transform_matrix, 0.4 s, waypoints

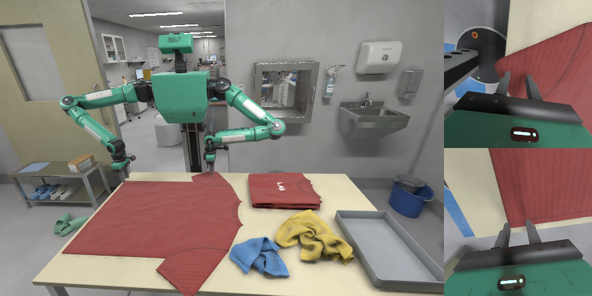R 376 -323 39, -1 0 -100, 100 0 -1, 35. L 281 182 39, 0 0 -100, 100 -1 0, 35. Base. Camera 1339 343 679, -90 -8 -42, -7 100 -4
right matrix: -0.004 1.000 -0.006 0.376 1.000 0.004 0.003 -0.323 0.003 -0.006 -1.000 0.039; gripper: 0.035
left matrix: 0.010 1.000 0.004 0.281 1.000 -0.010 0.001 0.182 0.001 0.004 -1.000 0.039; gripper: 0.035
base: 0.000 0.000 0.000

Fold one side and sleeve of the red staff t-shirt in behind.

right matrix: -0.004 1.000 -0.005 0.377 1.000 0.004 0.004 -0.325 0.004 -0.005 -1.000 0.015
left matrix: 0.010 1.000 0.005 0.278 1.000 -0.010 0.000 0.183 0.000 0.005 -1.000 0.015
